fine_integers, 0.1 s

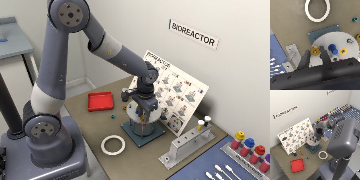R 438 -18 160, 0 0 -100, -19 98 0, 32. Base. Camera 132 -557 772, 35 72 -60, 91 -42 2
43782,-1772,16021,3029,-31232,-40,3180,0,0,0

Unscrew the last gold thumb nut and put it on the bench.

43758,-1704,15957,3140,-31238,-29,177,3,3,0
